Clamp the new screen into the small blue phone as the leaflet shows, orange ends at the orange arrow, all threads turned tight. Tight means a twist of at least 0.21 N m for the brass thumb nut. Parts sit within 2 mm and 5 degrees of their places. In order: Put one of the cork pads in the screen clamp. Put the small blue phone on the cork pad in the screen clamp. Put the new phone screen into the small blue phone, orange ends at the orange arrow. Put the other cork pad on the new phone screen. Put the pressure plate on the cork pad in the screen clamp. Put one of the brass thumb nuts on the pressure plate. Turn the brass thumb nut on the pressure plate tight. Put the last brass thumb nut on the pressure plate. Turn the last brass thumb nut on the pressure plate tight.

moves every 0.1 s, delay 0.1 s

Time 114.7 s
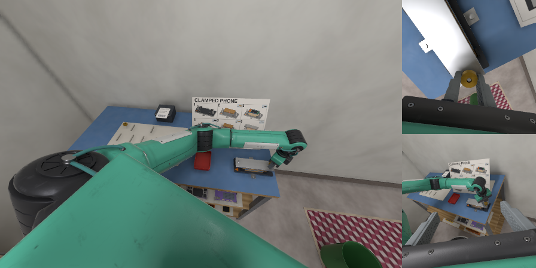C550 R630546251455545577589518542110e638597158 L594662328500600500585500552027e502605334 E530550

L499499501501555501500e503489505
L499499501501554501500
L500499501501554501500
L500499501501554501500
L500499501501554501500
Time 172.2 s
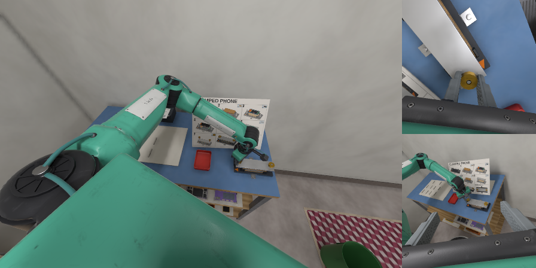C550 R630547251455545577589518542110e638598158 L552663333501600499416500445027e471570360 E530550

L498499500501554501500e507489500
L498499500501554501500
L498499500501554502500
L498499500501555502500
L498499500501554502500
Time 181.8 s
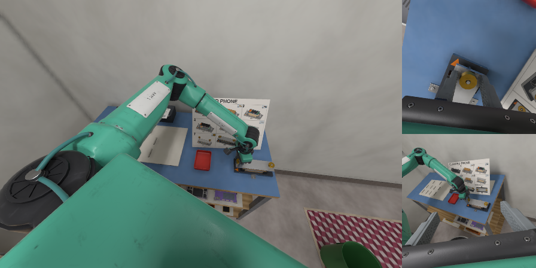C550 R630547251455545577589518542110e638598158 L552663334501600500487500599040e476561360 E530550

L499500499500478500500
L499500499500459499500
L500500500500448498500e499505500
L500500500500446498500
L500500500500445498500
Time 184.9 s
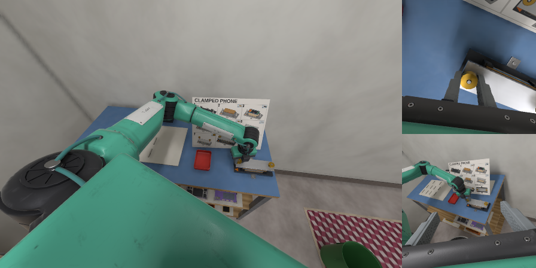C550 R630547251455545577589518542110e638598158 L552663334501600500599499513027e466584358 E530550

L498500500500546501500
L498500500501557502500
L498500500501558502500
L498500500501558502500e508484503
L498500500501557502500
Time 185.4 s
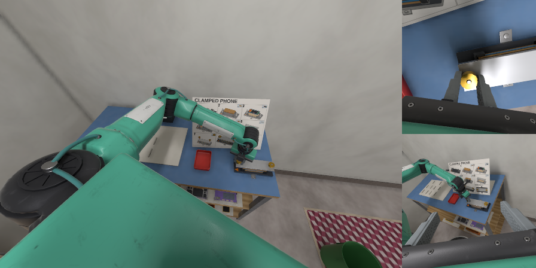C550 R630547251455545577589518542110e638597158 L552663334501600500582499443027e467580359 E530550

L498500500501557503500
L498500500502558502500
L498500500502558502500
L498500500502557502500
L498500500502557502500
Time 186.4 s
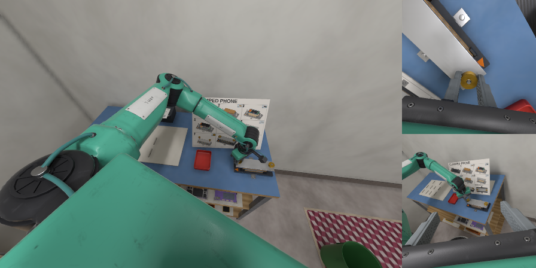C550 R630546251455545577589518542110e638597158 L552663333501600500411501455027e472568360 E530550

L498500500500530501500
L498500500500529501500
L498500500501529501500
L499499500500490500500
hold
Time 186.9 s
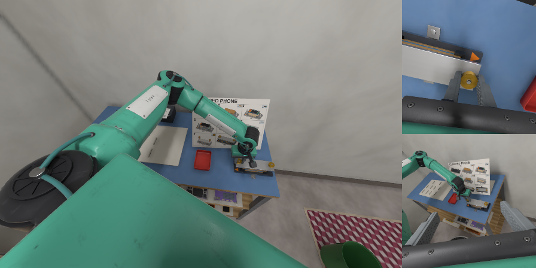C550 R630547251455545577589518542110e638597158 L552663334501600500400501509027e473566360 E530550

hold
L499499500500498499500
hold
L499499500500503499500
L499499500500511500500
L499499500500515500500
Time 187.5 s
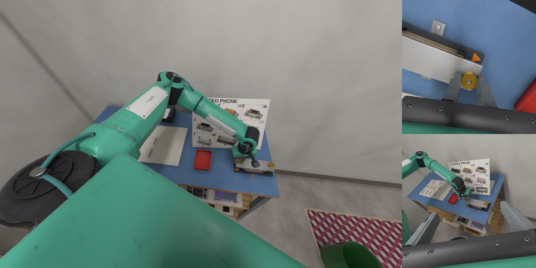C550 R630546251455545577589518542110e638597158 L552663333500600500400500493027e473567360 E530550

hold
hold
hold
L499499499501503499517
hold
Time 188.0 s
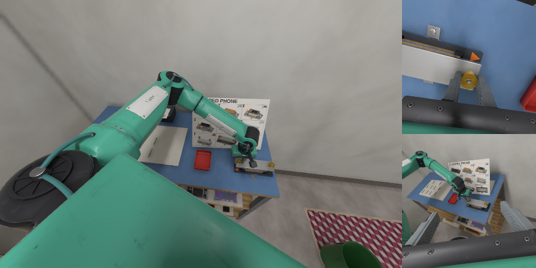C550 R630546251455545577589518542110e638597158 L552663333500600500400500504027e473567360 E530550

L498499500500502500500
hold
L499495500
L499486499
L497476499
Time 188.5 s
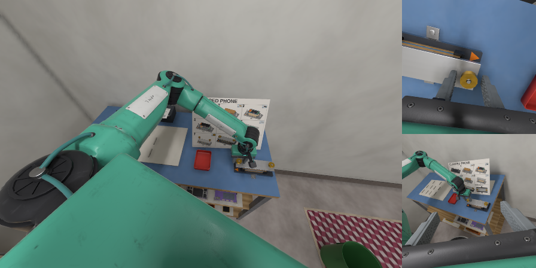C550 R630546250455545577589518542110e638597158 L552662333501600500400501507044e473566360 E530550

L495468498
L490464495e492476503
L483465493
L473472490
L464479487
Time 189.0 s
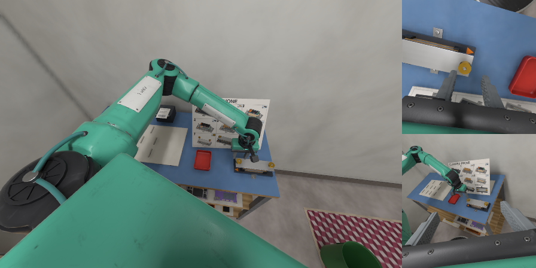C550 R630547250454545577589518542110e638598158 L549647332501600500400501507044e468556362 E530550

L460485486
L461489486
L465492487
L470493488
L475494490
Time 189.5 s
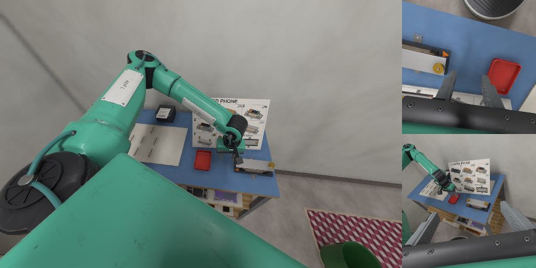C550 R630547251455545577589518542110e638598158 L531639325501600500400501507044e452551364 E530550

L479495492
L485497495
hold
hold
hold
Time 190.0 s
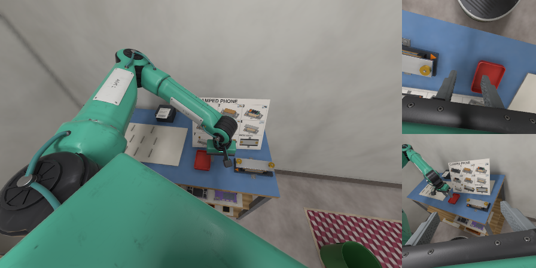C550 R630547251455545577589518542110e638598158 L522637322501600500400501507044e445550363 E530550

hold
hold
hold
hold
hold
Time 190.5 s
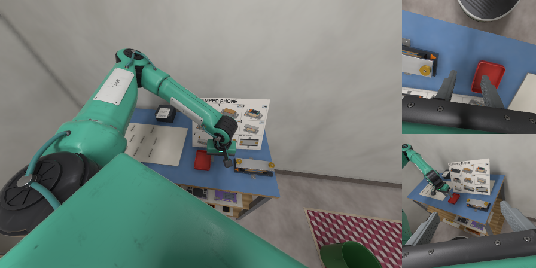C550 R630547251455545577589518542110e638598158 L522637322501600500400501507044e445550363 E530550

hold
hold
hold
hold
hold
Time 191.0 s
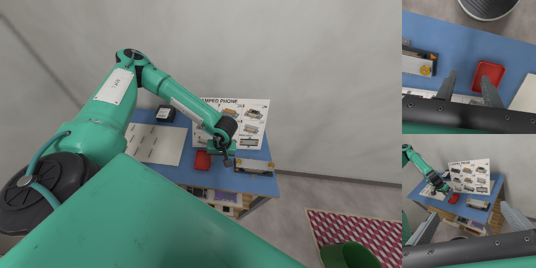C550 R630547251455545577589518542110e638598158 L522637322501600500400501507044e445550363 E530550

done
